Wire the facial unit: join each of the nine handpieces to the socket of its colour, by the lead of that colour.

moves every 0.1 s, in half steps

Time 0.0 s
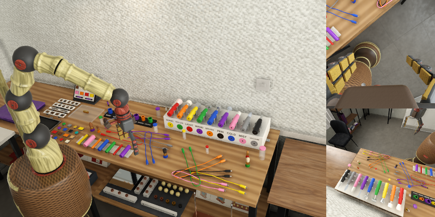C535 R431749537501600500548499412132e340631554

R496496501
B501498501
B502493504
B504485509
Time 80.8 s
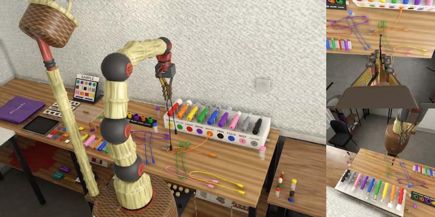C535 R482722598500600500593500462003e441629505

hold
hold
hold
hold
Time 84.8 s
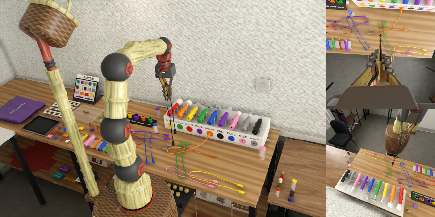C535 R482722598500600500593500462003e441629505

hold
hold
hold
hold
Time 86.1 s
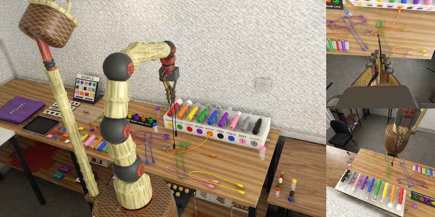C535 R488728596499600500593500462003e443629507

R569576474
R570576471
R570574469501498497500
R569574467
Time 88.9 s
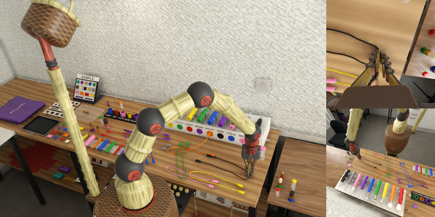C535 R579824549500600500596500472003e514677523

hold
R499498498
R500496496
R512492487
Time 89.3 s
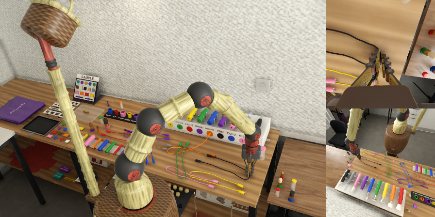C535 R579824549500600500596500472003e514677522

R527486475
R538490464
R541498461
R532504466
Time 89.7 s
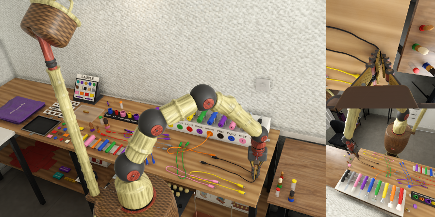C535 R587823542499600501596501472003e518679519

R522502479
R508500488
hold
R497496499
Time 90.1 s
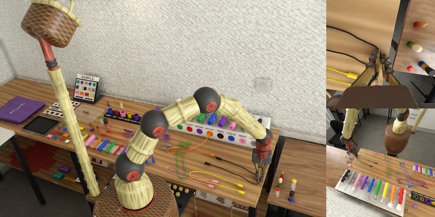C535 R590824539500600500596500472003e519680517

hold
hold
hold
R496496501
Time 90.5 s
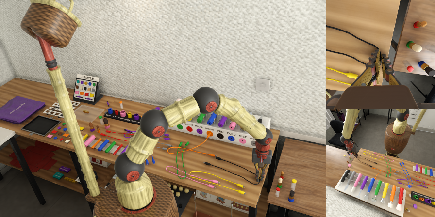C535 R590824539500600500596500472003e519680517

hold
hold
hold
hold
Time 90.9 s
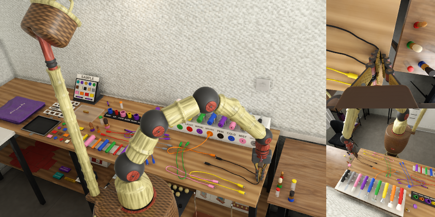C535 R590824540500600500596500472003e519680517

R497496499499500498519
hold
hold
hold
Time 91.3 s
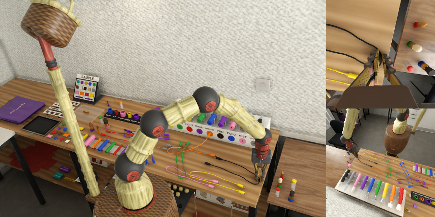C535 R590824540501600500596499472013e519680517

hold
hold
hold
hold
R496482501
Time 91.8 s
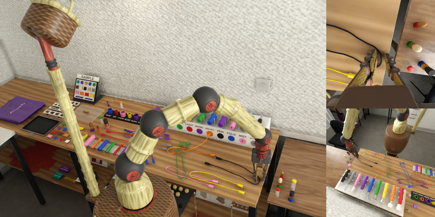C535 R590824540501600500596499472022e519680517

R494462502
R483434513500496500500
R464414529500486500500
R443414552500468500500
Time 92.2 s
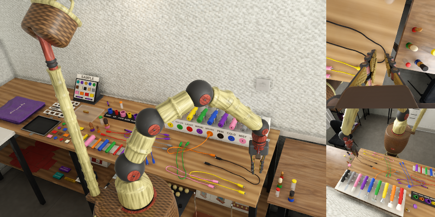C535 R585810544501600500598499479022e513672518

R420436571501446502500
R408458580499428503500
R410470579499420503500
R414474578501418502500
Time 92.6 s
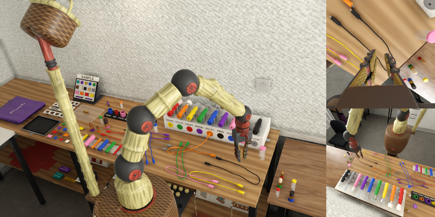C535 R568802561501600499595499530022e500662524

R413476576501418502500
R411474577501422502500
R410472579501426502500
R418474572501440502500
